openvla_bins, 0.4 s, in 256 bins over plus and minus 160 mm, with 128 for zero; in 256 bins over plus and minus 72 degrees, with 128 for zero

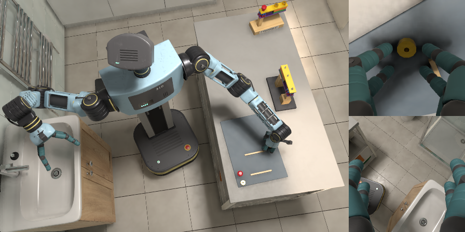R -419 139 1078, 49 74 46, -70 65 -30, 112, tips 19 -66 131, 19 66 131, -19 66 131, -19 -66 131. L 509 153 1592, 0 34 94, -27 90 -33, 38, tips 18 28 131, 19 -27 131, -19 -27 131, -19 27 131. Base. Camera 2379, -7 -36 -93

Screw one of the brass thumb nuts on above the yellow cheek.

128 128 128 128 128 128 255 128 128 128 128 128 128 128 128 128 128 128 128 128 128 128 128 128 128 67 128 124 128 128 132 128 128 132 128 128 123 128 128 128 128
